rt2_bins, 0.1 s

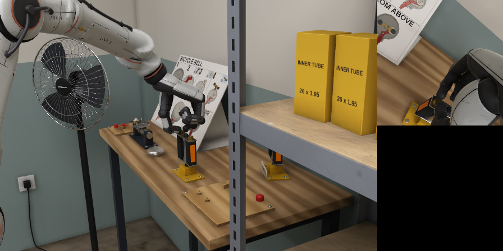R 735 117 120, 0 0 -100, 91 -42 0, 0, tips 21 51 154, 28 79 157, 9 64 105, -14 58 93, -30 57 83. Camera -137 -647 506, 73 62 -30, 64 -77 -4

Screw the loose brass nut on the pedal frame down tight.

0 128 128 128 128 128 128 255 127 124 129 128 131 129 128 128 128 128 128 128 128 128 128
